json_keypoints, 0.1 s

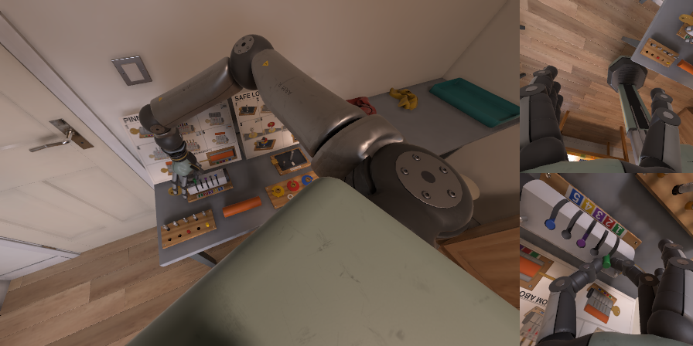R 572 -94 87, -1 0 -100, -35 94 0, 7, tips 0 -13 144, 23 77 145, 0 12 146, -23 81 144. L 454 322 430, 0 0 -100, 0 -100 0, 126, tips 0 76 145, 23 -74 147, 0 -74 147, -23 -74 147. Base. Head -41 56. Camera 109 -46 690, 42 -37 -83, -66 -75 0
{"right": {"points": [573.1, -93.9, 206.9, 576.8, -106.5, 86.9, 567.2, -80.9, 87.0], "thumb": [0.0, -13.4, 144.3], "index": [23.0, 77.4, 145.2], "middle": [0.0, 11.6, 146.0], "ring": [-23.0, 81.0, 144.2]}, "left": {"points": [454.3, 322.0, 549.9, 454.0, 249.0, 429.9, 454.0, 395.1, 430.0], "thumb": [0.0, 75.7, 144.9], "index": [23.0, -74.0, 146.6], "middle": [0.0, -74.0, 146.6], "ring": [-23.0, -74.0, 146.6]}, "base": [0.0, 0.0, 0.000], "head": [-0.722, 0.972]}

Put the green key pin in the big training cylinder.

{"right": {"points": [573.5, -93.9, 207.9, 577.5, -107.1, 87.9, 567.4, -80.2, 88.0], "thumb": [0.0, -14.2, 144.3], "index": [23.0, 77.3, 145.3], "middle": [0.0, 12.3, 145.9], "ring": [-23.0, 80.6, 144.4]}, "left": {"points": [454.4, 321.9, 549.8, 454.2, 249.0, 429.8, 454.2, 395.1, 429.9]}}
